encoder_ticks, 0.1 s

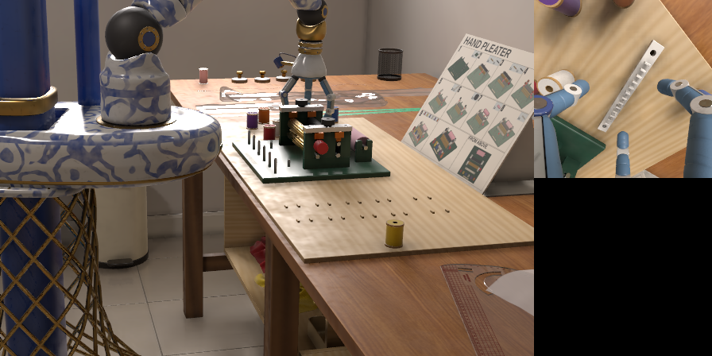R joints -39 52 14 77 -13 54 31, 428 417 856, -2 -1 -100, 90 43 -2, 96, tips 0 -55 146, 49 28 146, -49 28 146. Torso joints 536. Base. Camera 296 -1752 1338, 2 96 -29, 100 -1 2
1599,2640,2212,2926,1897,2659,2404,96,0,-55,146,49,28,146,-49,28,146,536,0,0,2048

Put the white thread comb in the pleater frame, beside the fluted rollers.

1598,2641,2212,2926,1897,2659,2404,90,0,-46,146,44,25,146,-44,25,146,536,0,0,2048
